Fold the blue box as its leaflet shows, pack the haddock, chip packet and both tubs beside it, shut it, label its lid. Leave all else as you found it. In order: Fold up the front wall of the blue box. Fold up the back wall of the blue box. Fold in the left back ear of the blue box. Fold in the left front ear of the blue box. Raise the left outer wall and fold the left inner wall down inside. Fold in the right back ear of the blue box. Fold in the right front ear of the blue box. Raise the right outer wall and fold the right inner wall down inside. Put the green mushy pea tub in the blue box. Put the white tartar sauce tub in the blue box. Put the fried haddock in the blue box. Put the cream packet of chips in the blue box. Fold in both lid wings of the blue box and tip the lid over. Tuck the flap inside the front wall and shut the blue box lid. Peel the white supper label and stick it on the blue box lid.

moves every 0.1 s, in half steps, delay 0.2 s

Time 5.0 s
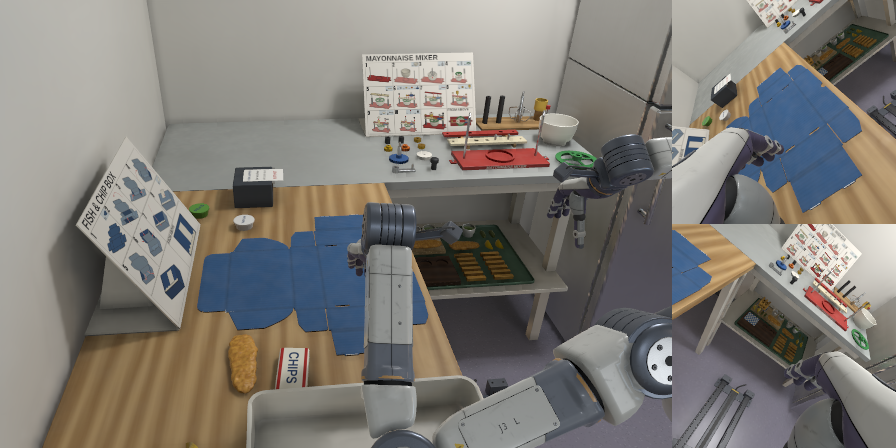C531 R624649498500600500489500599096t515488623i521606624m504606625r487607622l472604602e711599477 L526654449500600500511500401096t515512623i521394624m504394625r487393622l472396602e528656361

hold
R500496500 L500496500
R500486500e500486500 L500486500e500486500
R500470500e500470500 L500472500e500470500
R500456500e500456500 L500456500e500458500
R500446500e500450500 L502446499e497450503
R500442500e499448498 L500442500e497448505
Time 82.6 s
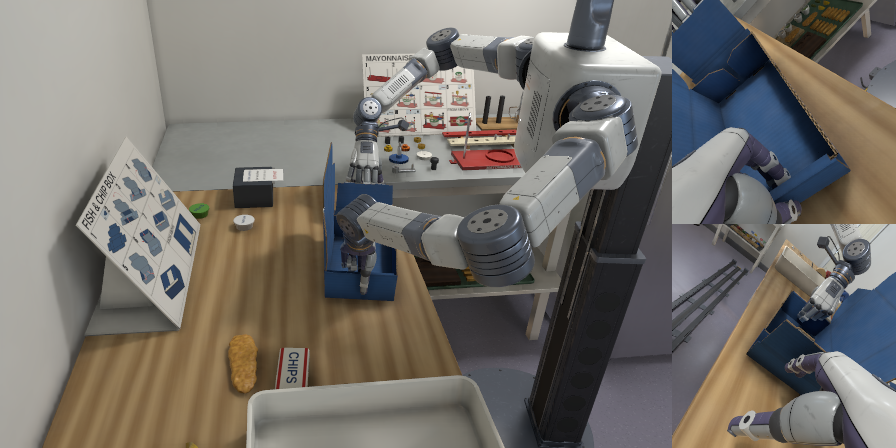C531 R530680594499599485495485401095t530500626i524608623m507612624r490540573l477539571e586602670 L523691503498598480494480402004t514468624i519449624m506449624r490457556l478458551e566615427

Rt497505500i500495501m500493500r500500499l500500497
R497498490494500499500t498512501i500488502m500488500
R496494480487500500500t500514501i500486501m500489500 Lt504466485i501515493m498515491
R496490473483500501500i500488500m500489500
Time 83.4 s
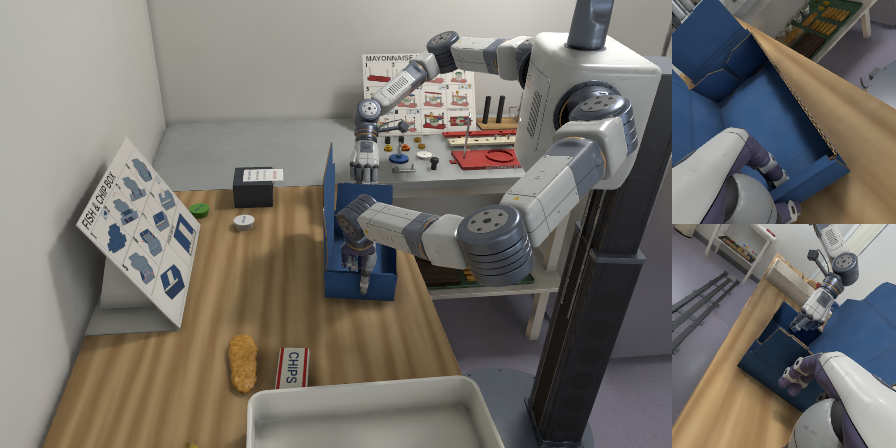C531 R529678588498596474495474404066t516504625i524587626m506584626r490540566l478539560e586606670 L523691503498598480494480402004t514468624i517450624m506449623r490457556l478458551e566615427

R496500467483500501500t500502500i500499500m500498500l501500500
R495502465483500501500t501511499i499493499m500492498r500500499l501500499
R494506464483500501500t502523496i499485498m500487497r500500497l501500497 Lt503466485i502515492m498515491
R495508465486500501500t502531493i499483497m499486496e500542487
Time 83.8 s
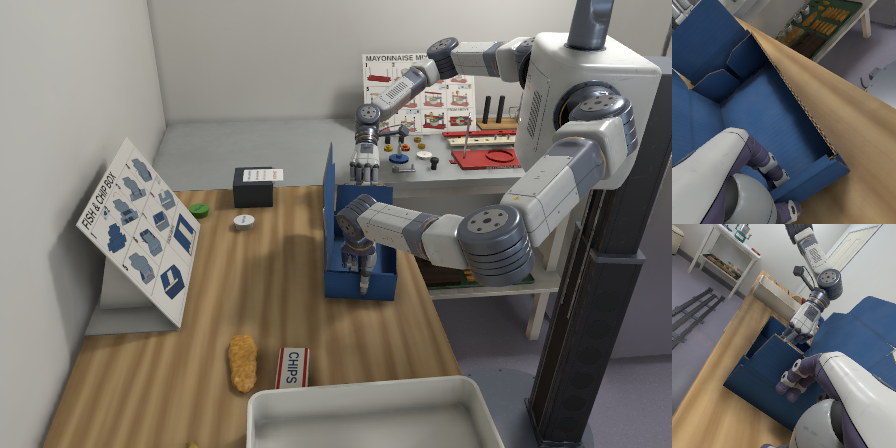C531 R529677582497593462494462408052t515512625i524580625m506578625r490540566l479539560e586611669 L523691503498598480494480402004t514468624i517450624m506449623r490457556l478458551e566615427

R497508464487500500500t499494501i501505501m500508502r500500502l500500501e502544486
R498506468490500500500m500515503r500500502l500500502e504536489 Li499512495
R496504470493500501500m501517503r500500502
R496504470496500501500i500504500m500510501r500500501l500500501
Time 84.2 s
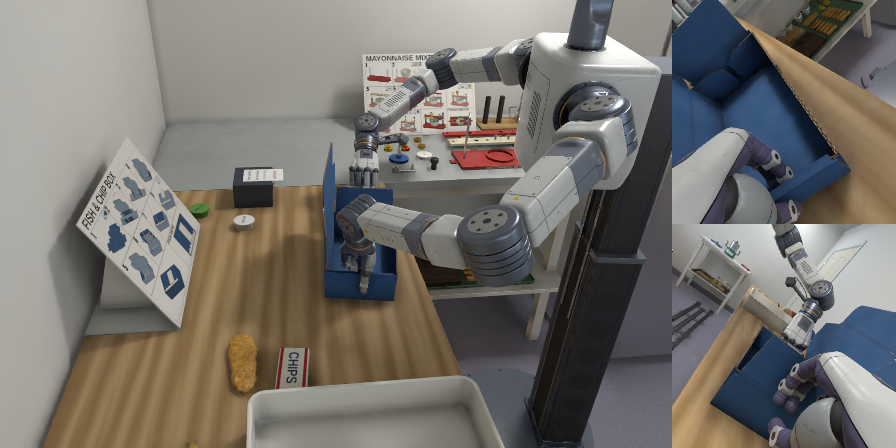C531 R528678575497588453495453412028t516528623i523571625m506571624r490540565l479539558e586618666 L522691503498598480495480402004t515468624i522450624m507449623r490457556l478458551e566615427

R496504470497500500500m500507501
R497504471497500500500m500506501e494522487 Li497511495m498516490
R498502468e494522487
R499502467
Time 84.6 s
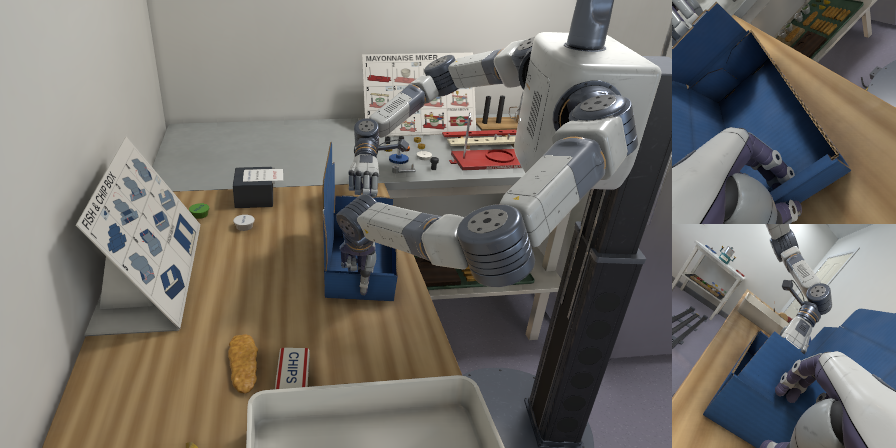C531 R528678570496587450495450413047t515515625i524576625m506578625r490540566l478539560e585621664 L522691502498598480495480402004t515468624i523450624m506449623r490457556l478458551e566615427

R498504466i500504500
R497508464i500504501
R497510464504500499500
R497514464514500499500i500500501m500503501
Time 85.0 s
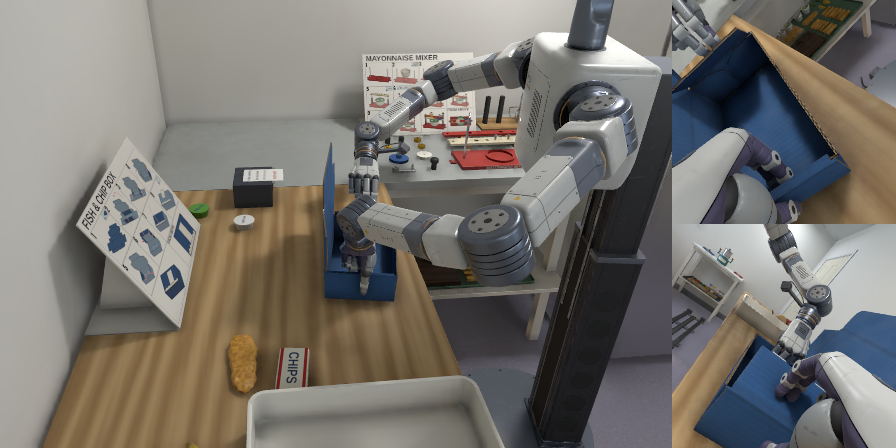C531 R528678565496586449495449414050t515515625i524578625m506581625r490540566l478539560e583624662 L523691502498598480495480402004t515468624i522449624m506449623r490457556l478458551e566615427

R496516467523500497500i500499500m500501501
R496516475532500498500m500496500
R496516483537500498500i500499499m500494499e440432476
R499516486540500499500t501505499i500497499m500498498
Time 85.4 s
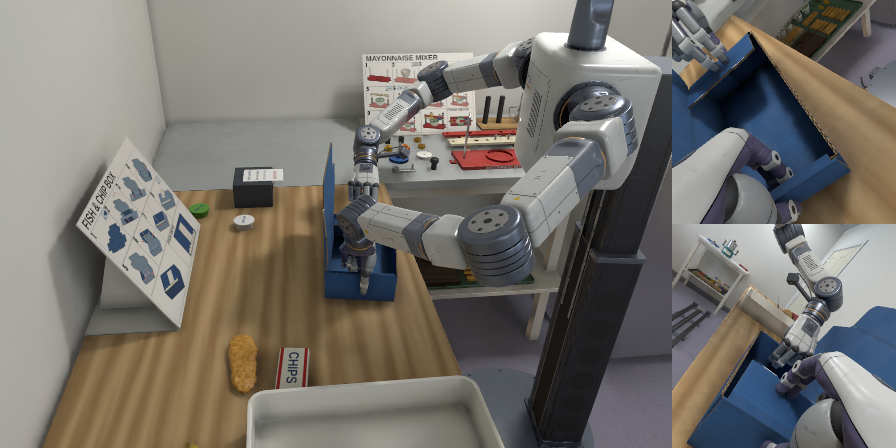C531 R528681559498591458494458409052t515515625i524579626m506584626r490540566l478539560e576620658 L523691502498598480495480402004t515468624i522449624m506449623r490457556l478458551e566615427

R497516487542500497500t501509499i500496500m500498499r500500498l501500498
R497512493529500497500t501510499i500496500r500500497l501500497
Rt501510499m500498500
Rt501511499i500497500r500500497l500500497
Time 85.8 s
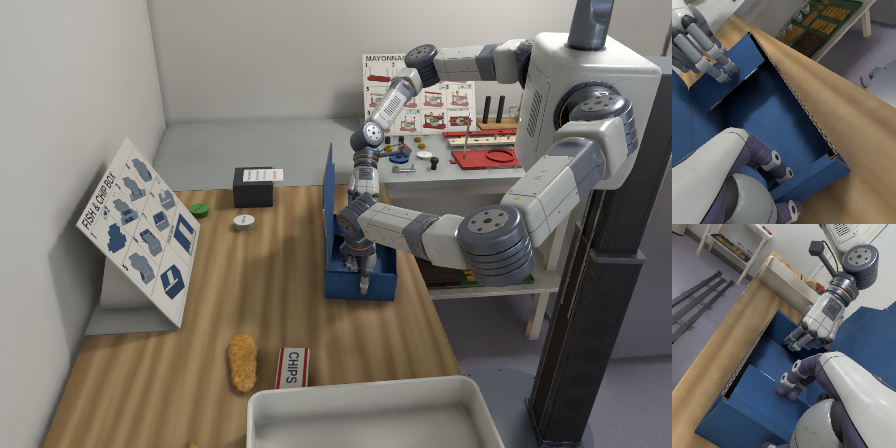C531 R527683558499599483494483402049t515515624i524576625m506581625r490540565l479539559e565606652 L523691502498598480495480402004t515468624i522449624m506449623r490457556l478458551e566615427

Rt501512498i499496499m500498499r500500497
Rt500508499i500498500m500500499l501501498
R496506495507500499500t501513498i499495499m500498499r500501497l501501498 Lt500480493i499507497m499509495
R495512497519500498500t501514498m500498500r500501498l500501499 L502512496t500498500i500501500m500501500
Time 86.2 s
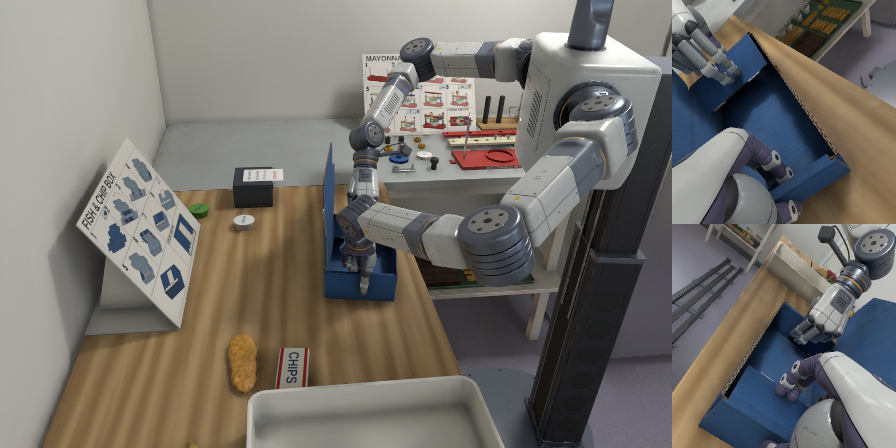C531 R527684558499599486494486401045t515517624i524575625m506578624r490540561l479539555e564606652 L523691502498598480495480402004t515468624i522449624m506449623r490457556l478458551e566615427

R492516496532500498500t501517498i499492499m500495500r500501499 L501510494t500502500i500498500m500498500
R490518498539500497500t501517498i499492499m500495500 L501508492t500503500i500496500m501496500
R492518499542500497500i499490499m500496500e451446429 L499502493t501507499i500490500m500487501r500501502l500501501
R493518501540500499500t500514497i500491499m500495499e455450428 L499496496t501512499i501483500m500482501r500502503l501502503
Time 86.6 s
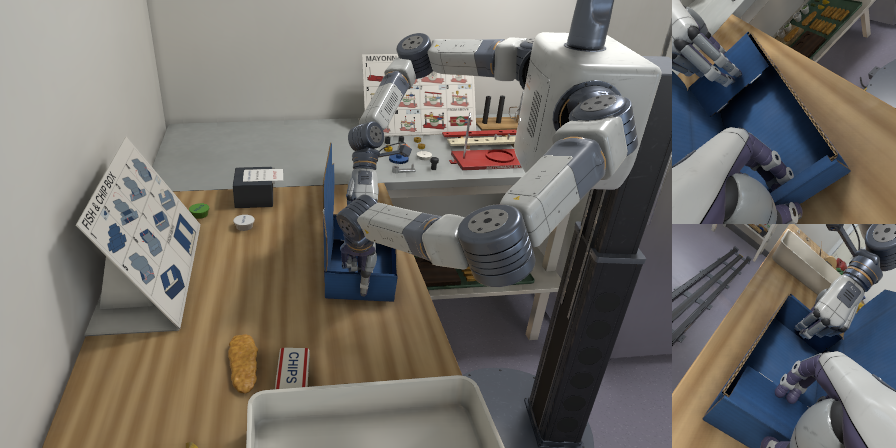C531 R527685558500600500493500400037t516522624i523573625m506575624r490541559l478540554e558598645 L523692502499598479494479402008t514471625i522448625m506448623r490457556l478458551e566615427

R497518503540500499500t500513497i500491499m500494499r500501499l500501499e460458425 L499492498500502500500t501508500i501483501m500485502r500502507l501503504
R498520504539500497500t499508499i500493499m500497500r500501498l500501498 L499494498t500501500i501489501r500501504l501501505
R498516501540500496500t500502500i500496500m500500501e472492433 L496492498
R498520501540500496500t499500501i500498500r500501498l500501498e476504435 L497496497r500500502l500500502
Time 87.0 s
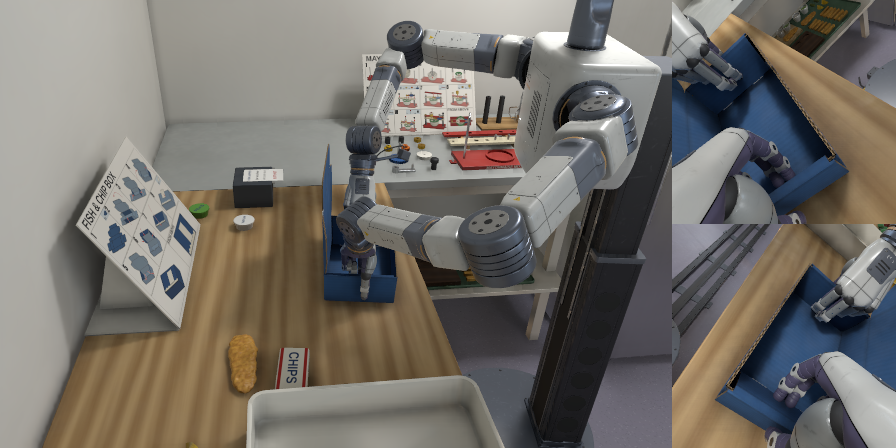C531 R526688560501596526493526404022t516531623i523567625m506569623r490542559l478541553e550589631 L523691501499598479493479402036t515481624i523431625m506430625r490459561l479461555e566615426

R499520506534500498500t499499500i500499500m500502501l501500499 L499496498l500500502
R500518510522498498500m500502501r500500501l501499501 Lr500500502
Rt500504500i500498500r500499502l501499502 Lr500500503l500500502
R502514512t500504499r500499503l500499503 L497502500r500501503
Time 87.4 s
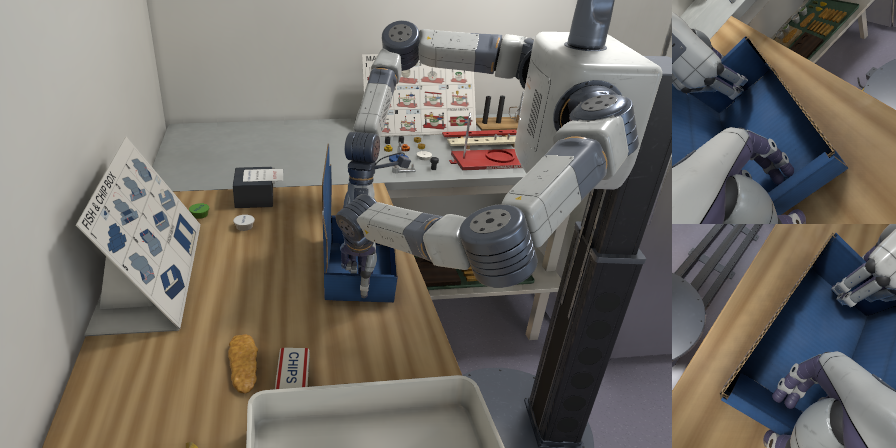C531 R525689559503588547494547412031t515524624i524569625m506571624r490543557l478542551e547589621 L523690500499598480493480402034t515478624i523428625m506429625r490459564l479461558e566614426

R502512509504500499500t500504500i499497500m500499500r500499503l500499503
Rt500503500m500499500r500499503l500499503 Lr500502503
Rm500499500r500499503
Rt501506499l500500502
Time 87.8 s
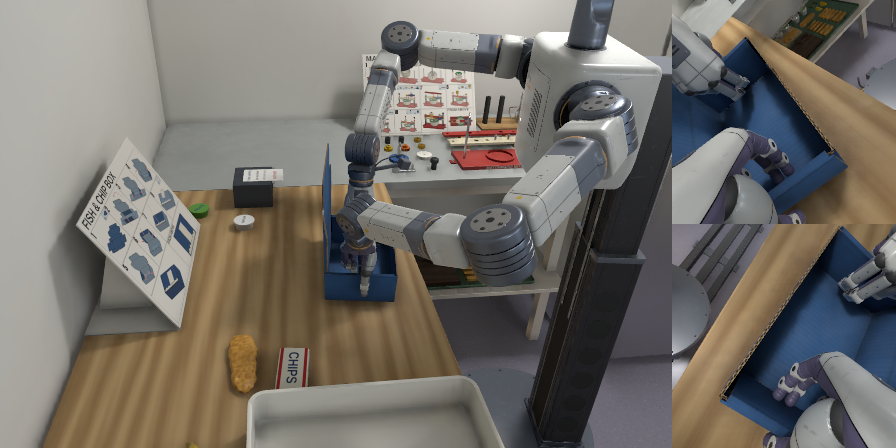C531 R525689560503588548494548413034t515523624i524570625m506573625r490541561l479540555e546589621 L523690501498598479493479402034t515478624i523428625m506429625r490459566l478461559e566614426

Rt501510498i499494499m500497499
L499502498
Rl501500500 L499480498502500499500
L497452497504500499500r500500501
L496428495507500499500
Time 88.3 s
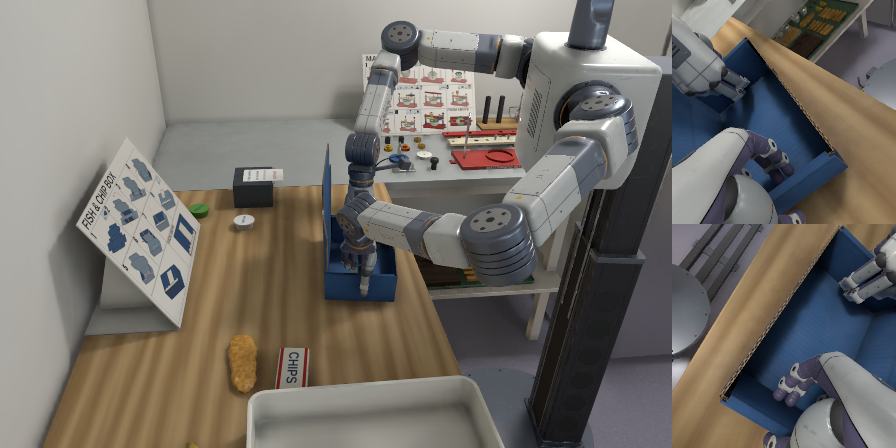C531 R525689560503588548494548413033t515524624i524570625m506573625r490540563l478540557e547589621 L523689501498598479493479402034t515478624i523428625m506429625r490460567l478461559e566614426

L498424491507500499500r500500499
L496428467512500498500
L494434441519500498500r500500499
L493442418523500497500r500499499
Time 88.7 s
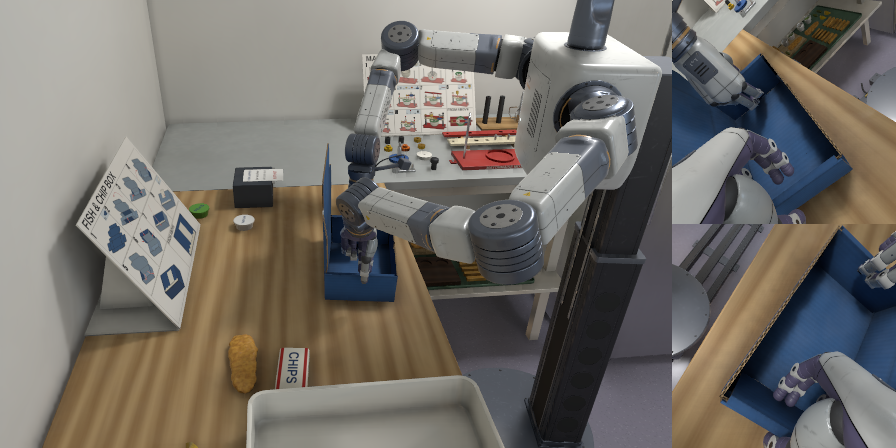C531 R525689560503588548494548412032t515524624i524570625m506573625r490540563l479540557e547589621 L523676499498599483493483402034t515478624i523428625m506429625r490461568l478461559e570609421

L493448415524500498500
L495466440517500499500
hold
L497500500500500497500
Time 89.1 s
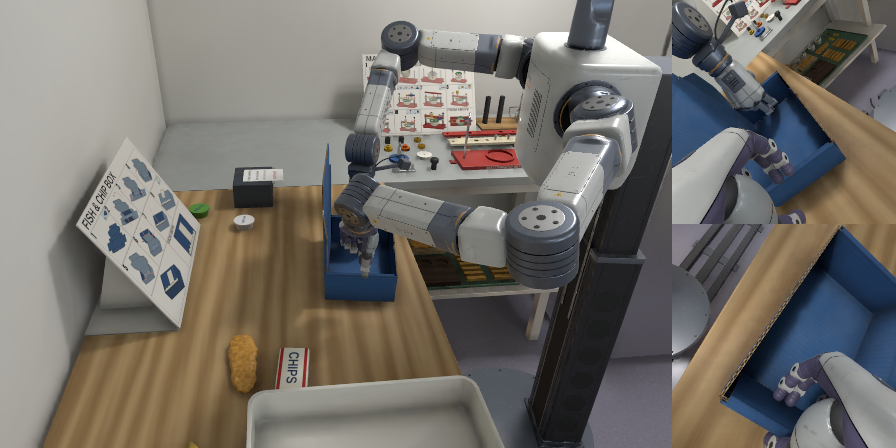C531 R525689560503588548494548413032t515524624i524570625m506573625r491540563l479540557e547589621 L522665484499600499493499400034t515478624i523428625m506429625r490460566l478461559e581605412

hold
hold
R501508507
R501504507
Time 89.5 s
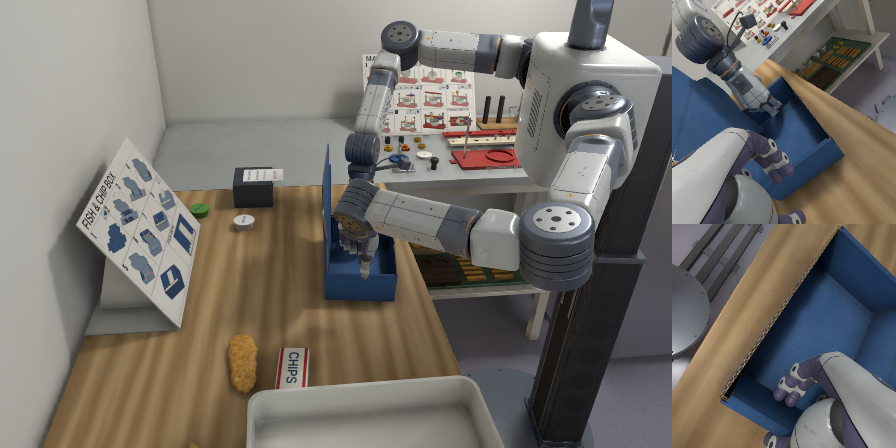C531 R525689560503588548494548413032t514524624i524570625m506573625r491540563l479540557e547589621 L521664483500600500493500400034t515478624i523428625m506429625r490460566l478461559e581605412

hold
Rt501510499r499501499l500500499
hold
Rt501512498i499492499m500495499 L500500500
hold
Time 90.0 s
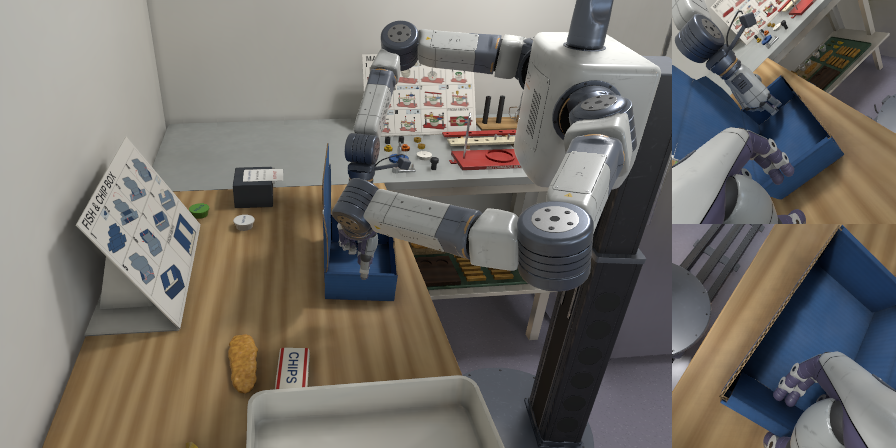C531 R525689561503587548494548413032t515525624i524571625m506573625r490541562l479540556e547589621 L521664483500600500493500400034t515478624i523428625m506429625r490460566l478461559e581605412

Rt502514497i499490498m500494499r500500499l500500499
hold
Rt502515496i499489497m499493498r500500499
Rt501516496m499492498r500501499l500500499
hold
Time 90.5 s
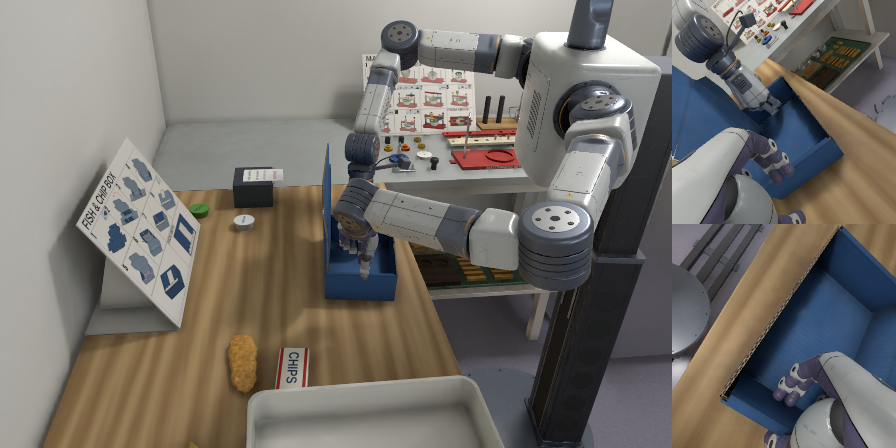C531 R525689561503588548494548413030t515526624i524570626m507573625r490541561l478540556e547589622 L521664483500600500493500400034t515478624i523428625m506429625r490460566l478461559e581605412

Rt501517496i499488497m500492498r500501499
hold
Rt502518495i499488497m500492498r500500499l501501499
Rt502519495i498488497m499492498r500500499
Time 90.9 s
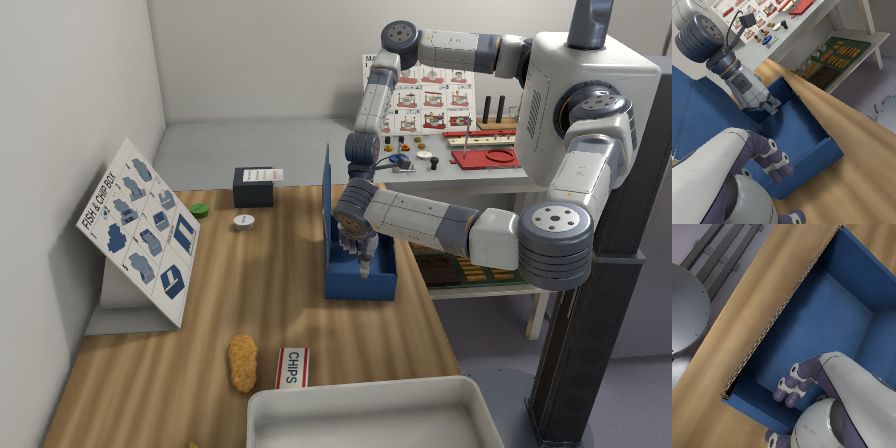C531 R525689561503588548494548413027t515528623i524568625m506571624r490542560l478540555e547589622 L521664483500600500493500400034t515478624i523428625m506429625r490460566l478461559e581605412

hold
Rt502520494i498488496m500492497r500500499l500500499
hold
Rt502520493i499488496m500492497r500500499
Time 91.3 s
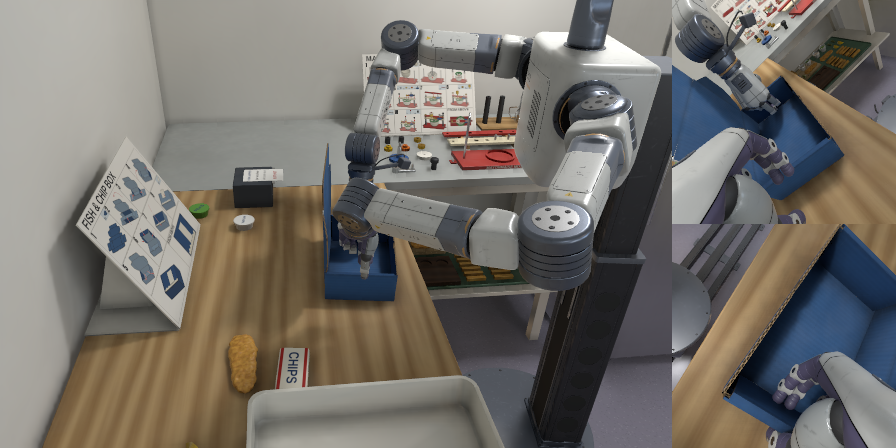C531 R525689561503587549494549413022t515531623i523566625m506569624r490542559l479541554e547588622 L521664484500600500493500400034t515478624i523428625m506429625r490460566l478461559e581605412

hold
Rt502521493i499487497m499492498r500501499l500501499
Ri498487496
Rt502521493i498486496m500492498r500501499
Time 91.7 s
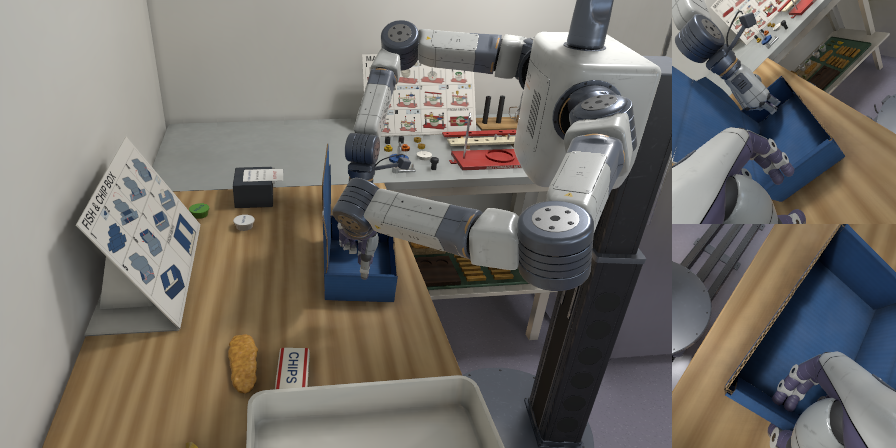C531 R525689561503587549494549413015t515535621i523563624m506565623r490542558l478541553e547588621 L521664483500600500493500400034t515478624i523428625m506429625r490460566l478461559e581605412

Rt502519493i498485495m500491497r500500499
Rt502521492i498485495m500491497l501500499
Rt502522491i498484495m500490497r500500499
Rt502523490i498484494m499490496l500500499
Rr500501499
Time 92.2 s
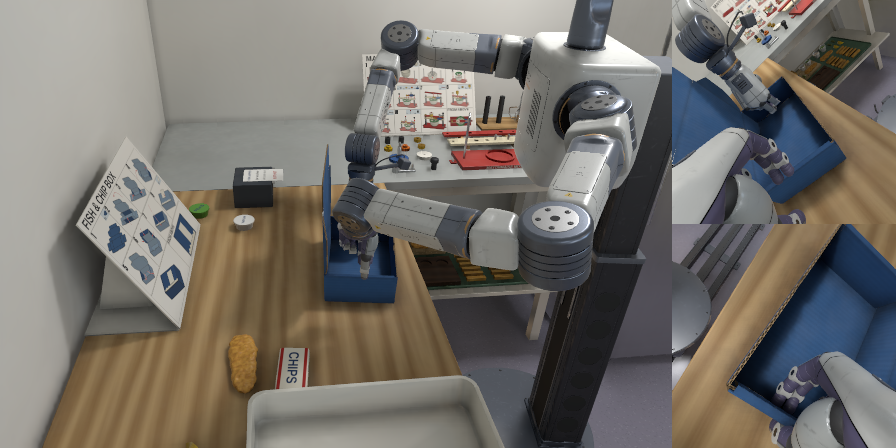C531 R525689561502587549494549413009t515538621i523561624m506563623r490543557l478541552e547589622 L521664483500600500493500400034t515478624i523428625m506429625r490460566l478461559e581605412

hold
Rt502519492i497487495m500492497
R502504499t501507498i499495499m500497499
R500506497503496497500t500499500i500501500m500501500r500499500
R497508497t500497500i501503500m500503500
R496506495502494499500t500496500i501505500m500506500
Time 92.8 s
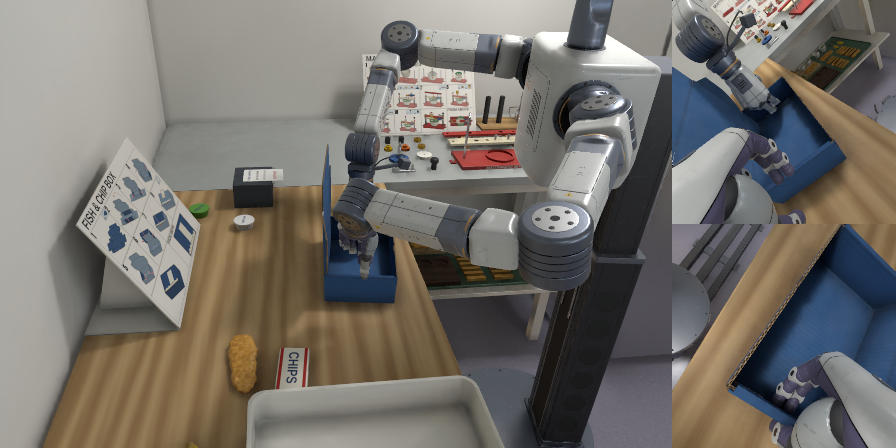C531 R525689561502588548494548413010t515537622i524561625m506563623r490543556l478541551e547589622 L521664483500600500493500400034t515478624i523428625m506429625r490460566l478461559e581605412

R496490495490496500500m500504500
R497472497477496500500i500503500m500501500
R500472503467498501500
R502486506462500500500t500496501i499502500m500500501r500499502l500500501
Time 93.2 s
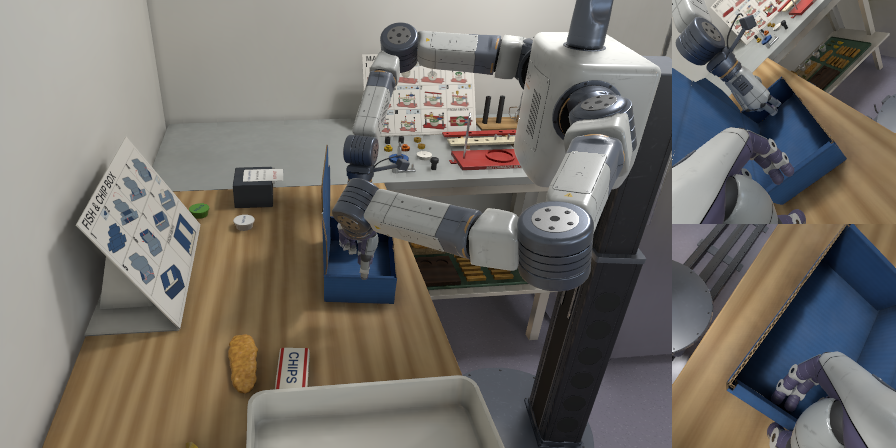C531 R524689560501589545497545411020t515532622i525566625m506567623r490542556l478541551e548590625 L521664483500600500493500400034t515478624i523428625m506429625r490460566l478461559e581605412

R502498506459500500500t500495501i500502500m500502501r500498503
R499500506459500500500t500494502i500503501m500502502r500499506l501498505
R499500506460500501500t500495501m500502501r500499505l501499503e540542565
R501502507462500500500t500496501m500502501r500500503l501497504 Le497492500
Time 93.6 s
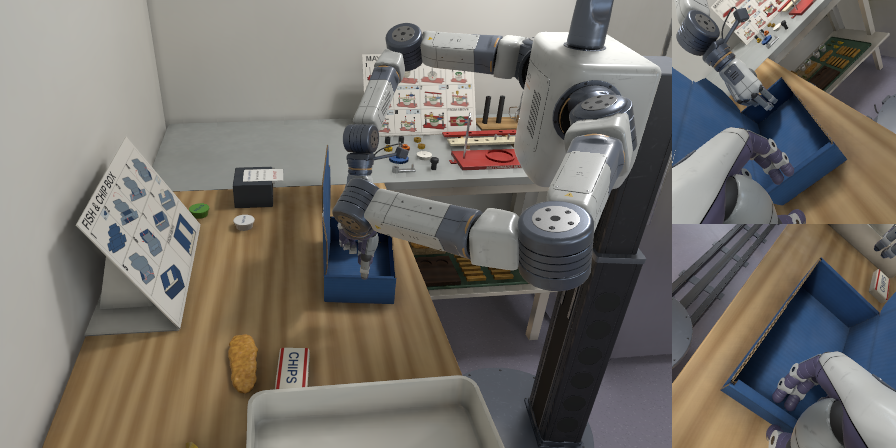C531 R525686560501598521498521402025t515528623i524568625m506568624r490541559l478541552e554596639 L521664484500600500493500400034t515478624i523428625m506429625r490460566l478461559e581605412

R499510506474500500500i499500500r500500502l501498503
R500522503r500500502
R500532500
R500530497500500500500r500500502l500501501
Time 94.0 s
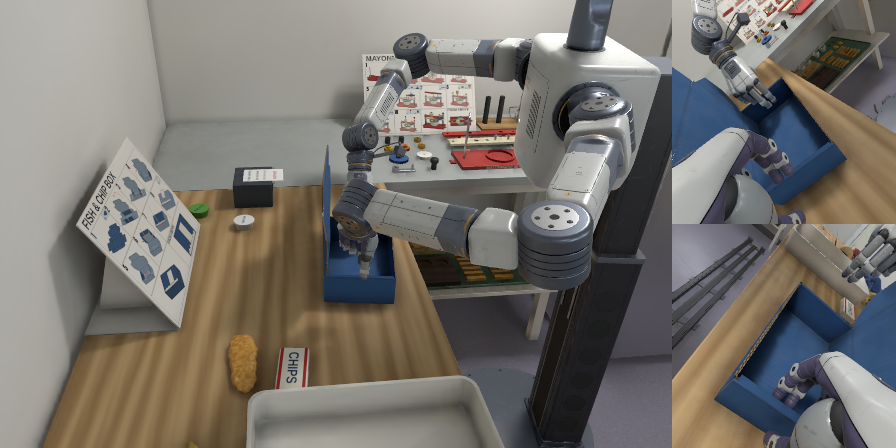C531 R524687560500600500498500400031t515524624i524570626m506570625r490541563l479538557e560603647 L521664484500600500493500400034t515478624i523428625m506429625r490460566l478461559e581604412

R500528500r499500503
Rr499501505
Rl500500501
hold
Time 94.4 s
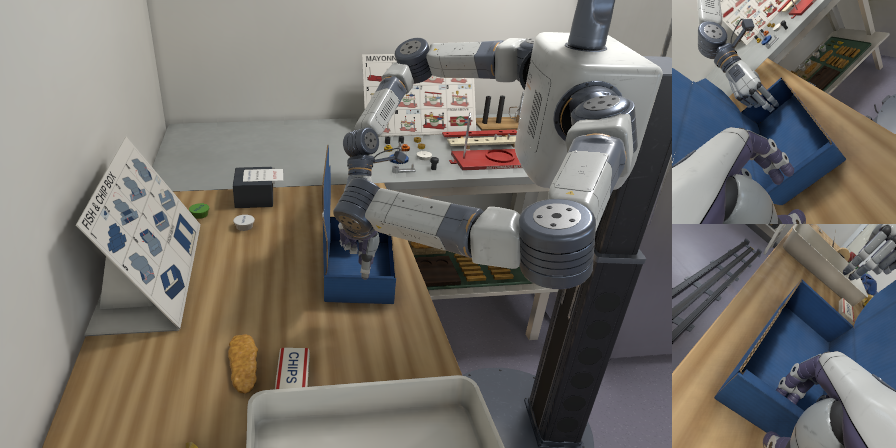C531 R524690559498600499497499400032t515524624i523570625m506570625r490540560l479539558e560605646 L522664483500600500493500400034t515478624i523428625m506429625r490460566l478461559e581604412

Rr500501507
Rr500501508
hold
R501506504r500501509
R501476504r500500509
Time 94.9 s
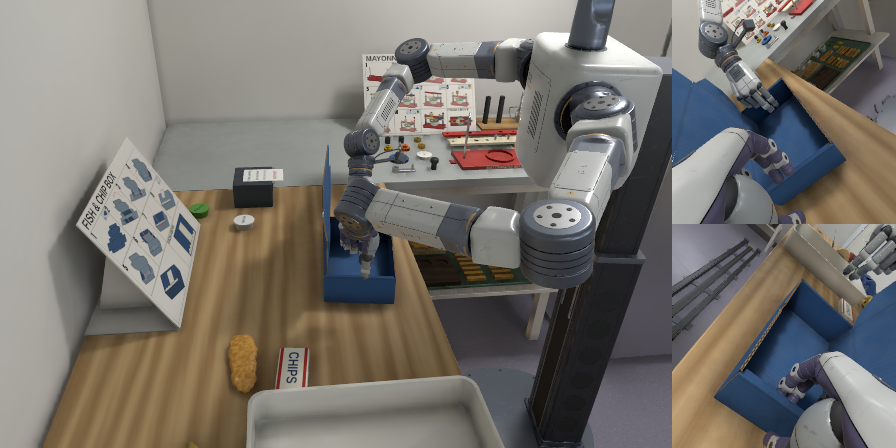C531 R524690559497600499497499400032t515524624i523570625m506570625r490541561l478539559e560605647 L522664483500600500493500400034t515478624i523428625m506429625r490460566l478461559e581604412

R501442507501502494500r500500509
R498410517500508497500r500499504e514446527
R502414544502518499500r500500499e530438547
R501446581501532502500r500501497e553448563
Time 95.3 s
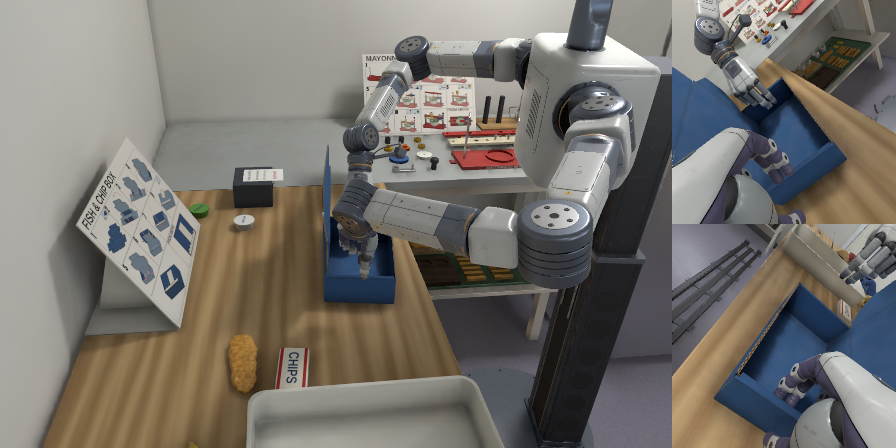C531 R524683561499600499496499400032t515524624i523570625m506570625r490541570l479539559e562599650 L521664483500600500493500400034t515478624i523428625m506429625r490460566l478461559e581604412

R499482611502546499500r500501497e571466576
R493492622501554502500r500500498e579470572
R494502623503558500500e580474564
R490494621504562502500r500499499
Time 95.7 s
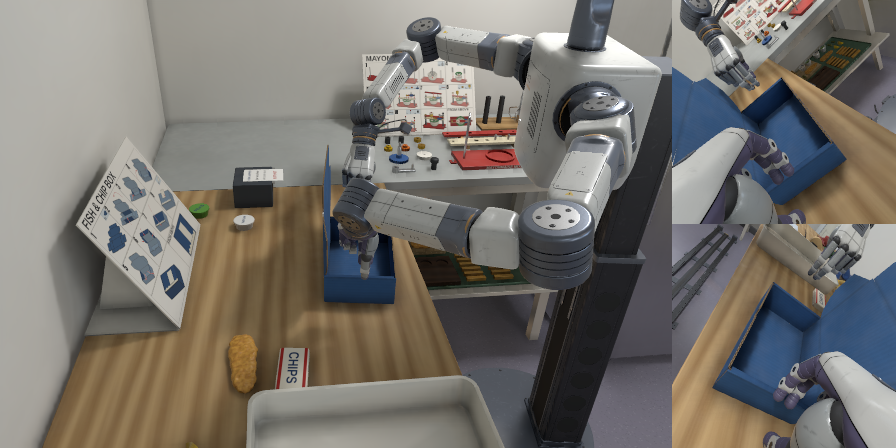C531 R524673577499600500473500404032t515524624i523570625m506570625r490541568l479539559e574591663 L521664483500600500493500400034t515478624i523428625m506429625r490460566l478461559e581604412

R489494620504564502500r500499499
R487494621504564502500
R488496622504564499500
R488496622504564499500
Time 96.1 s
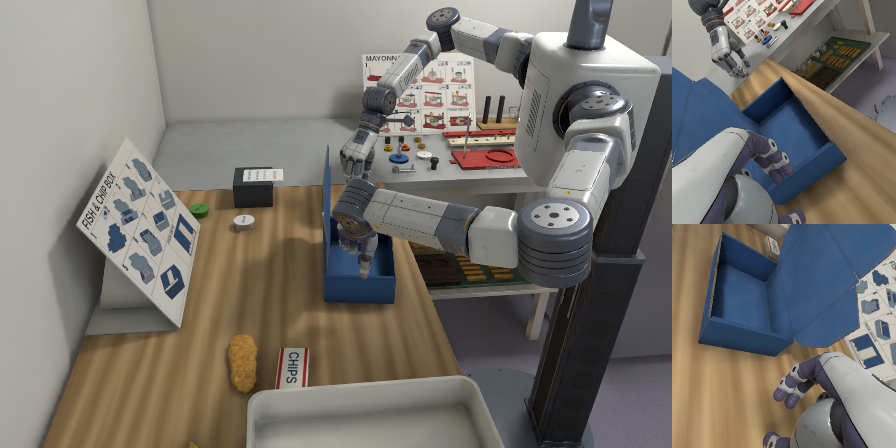C531 R522672601498600503436501423032t515524624i523570625m506570625r490540567l479539559e590588674 L521664483500600500493500400034t515478624i523428625m506429625r490460566l478461559e581604412

R487494621506564501500
R487494621506564501500
R487494621506564501500e548502512
R487494621504564502500e536502510
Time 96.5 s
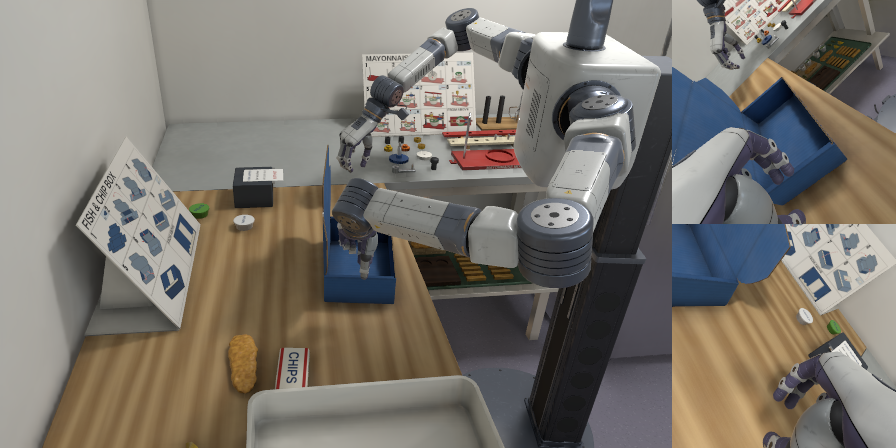C531 R520671625500600506410503457032t515524624i523570625m506570625r490540566l479539559e604590679 L521664484500600500493500400034t515478624i523428625m506429625r490460566l478461559e581604412

R486494619504564502500e529500507
R485494622504564502500
R487494621506564501500
R488494622506566501500
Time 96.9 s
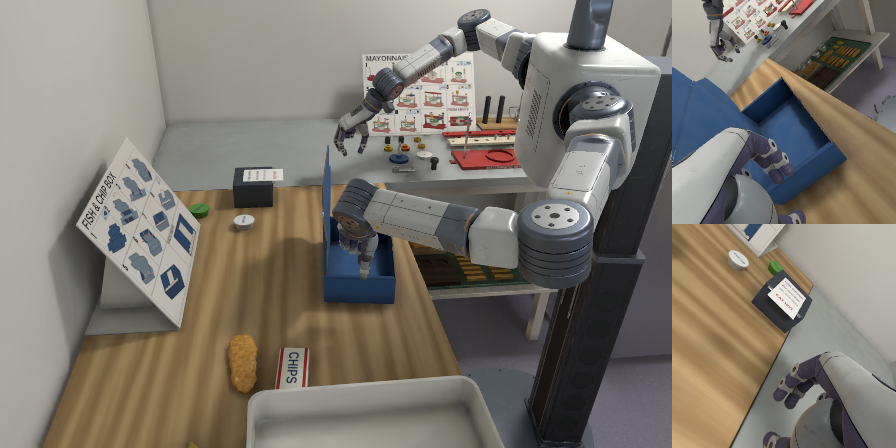C531 R518670648502600508400503499032t515524624i523570625m506570625r490540566l479539559e610591681 L521664483500600500493500400034t515478624i523428625m506429625r490460566l478461559e581604412

R487494621506564501500
R485494622506564501500
R488496600504552502500
R494498556503530500500e486496498
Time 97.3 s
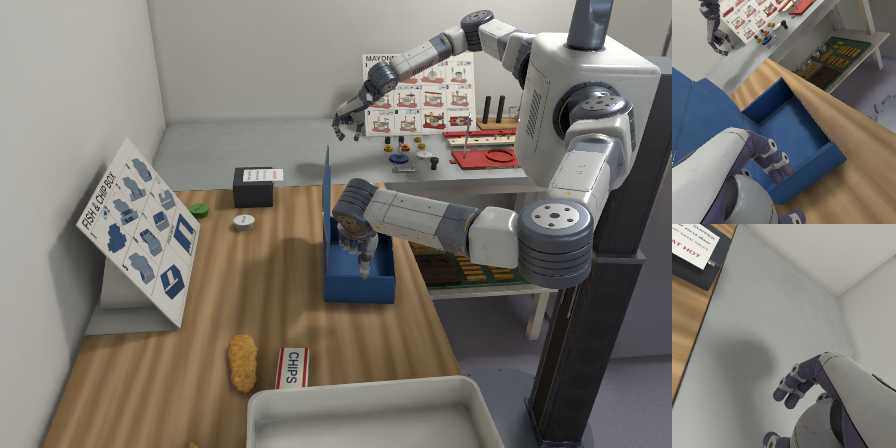C531 R516669672506599509409501541032t515524624i523570625m506570625r490540566l479539559e610591681 L521664483500600500493500400034t515478624i523428625m506429625r490460566l478461559e581604412

R498500517e492494499
Re496496501
hold
hold
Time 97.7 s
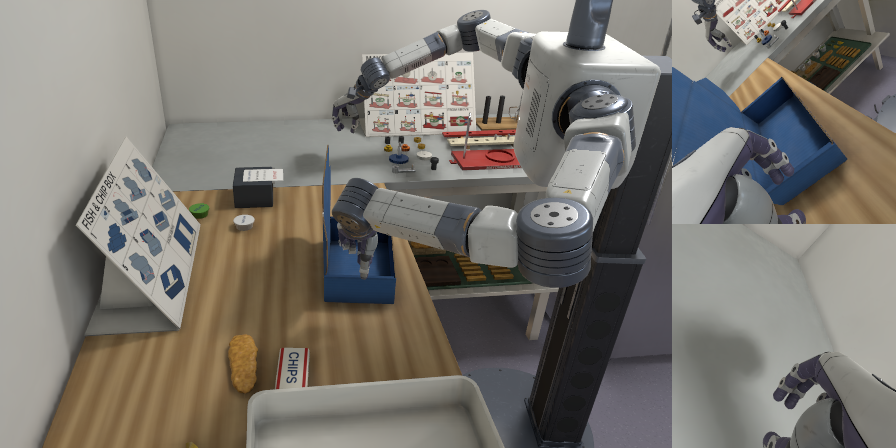C531 R515668683507599509418501557032t515524624i523570625m506570625r490540566l479539559e608591680 L521664483500600500493500400034t515478624i523428625m506429625r490460566l478461559e581604412

hold
L503498500
R500500503 L504498499
L504498499
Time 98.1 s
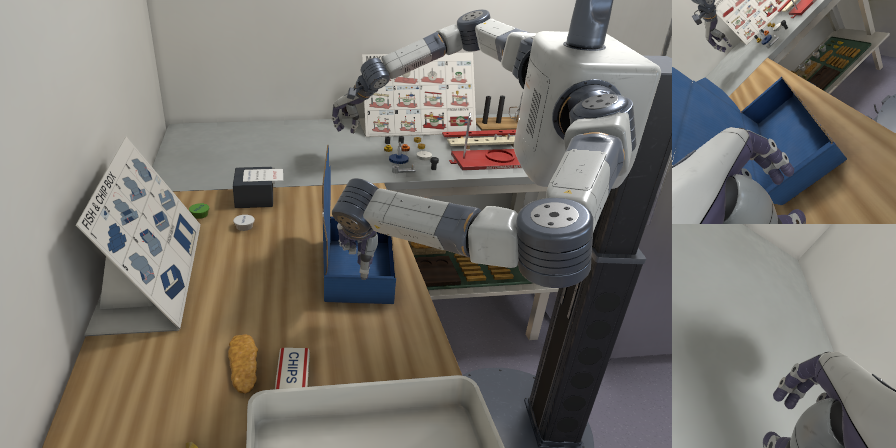C531 R515668682507599510418500557032t515524624i523570625m506570625r490540566l479539559e608591680 L521664483500600500493500400034t515478624i523428625m506429625r490460566l478461559e581604412

hold
R500500500500502500500
hold
hold
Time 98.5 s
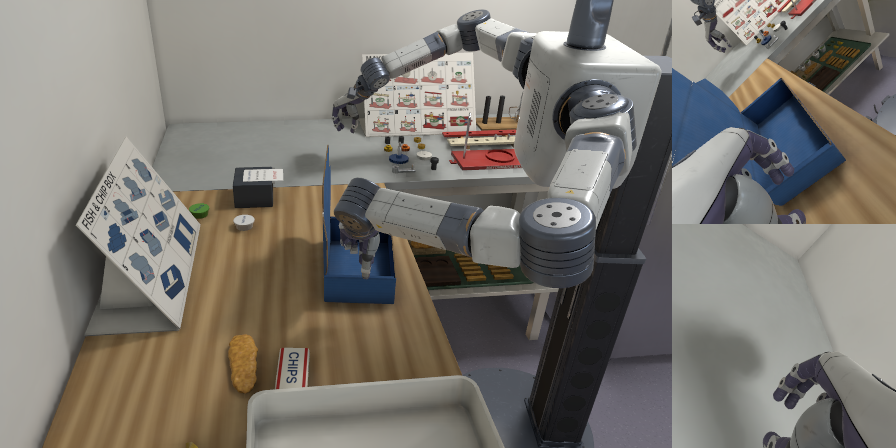C531 R515668683507599510418500557032t515524624i523570625m506570625r490540566l479539559e608591680 L522664483500600500493500400034t515478624i523428625m506429625r490460566l478461559e581604412

Rt500498500i500503500
Rt500486502i501517500m501509501r500500503l500500501
Rt499467499i500537495m500526499r498507526l501499512
Rt500453489i498545488m499543492r496539547l497518539
Rt500456482i497538485m498546486r498581536l493559541
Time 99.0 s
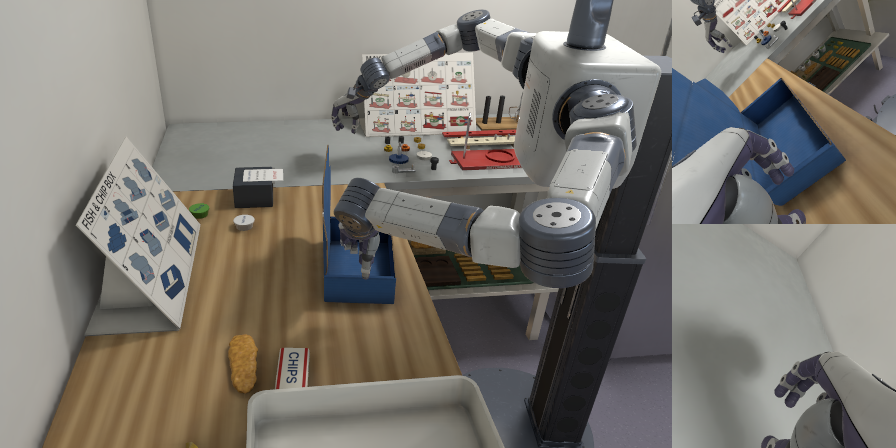C531 R515668683507599510418500558060t515509626i524588625m506580626r489540574l479538562e608591680 L522664483500600500493500400034t515478624i523428625m506429625r490460566l478461559e581604412

Rt500472483m498530487r499582510l489581514
Rt501487490i499513491m499514492l491566487
Rm499508494l498532479
Rt501498498r500505497l501511489
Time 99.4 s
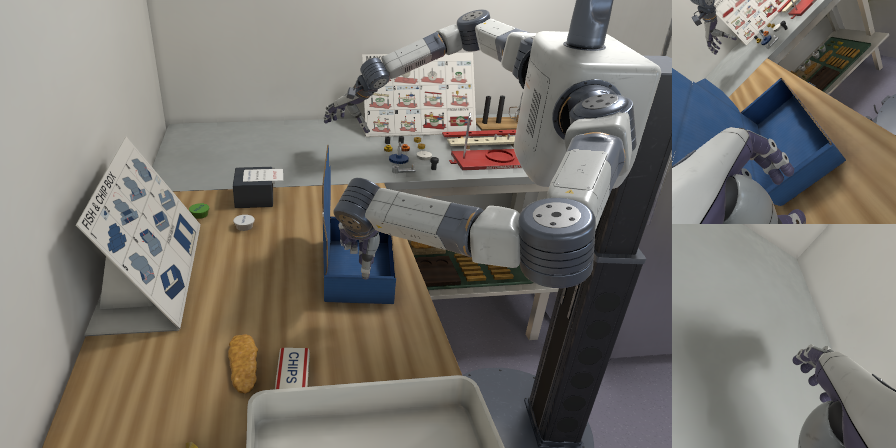C531 R515668683507599510418500558096t514465608i521626610m504625612r488625608l469614595e608591680 L522664483500600500493500400034t515478624i523428625m506429625r490460566l478461559e581604412

Ri500501499r500502499 B500500502
Rm500501499 B500499508
B500497518
B501495528
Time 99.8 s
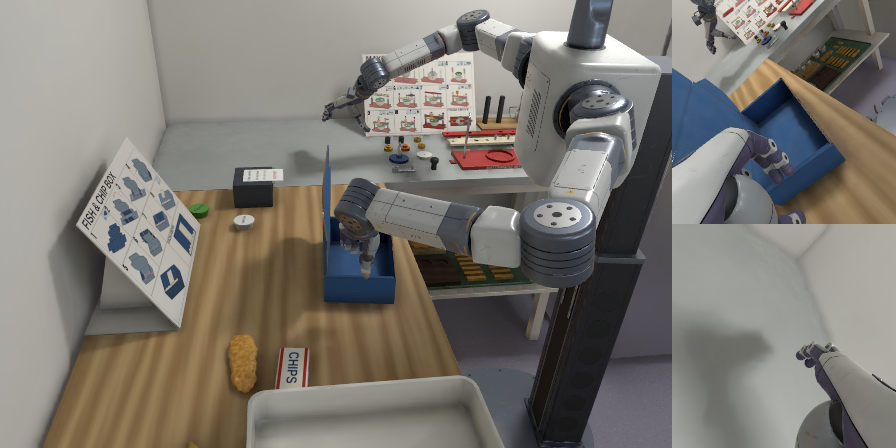C531 R513668682507599510418500557096t515463606i521630607m504630608r488630605l469625584e607591680 L522664483500600500494500400034t515478624i523428625m506429625r490460566l478461559e582604412

B501493539
R499500498 B501492548
B501490556
B500489563
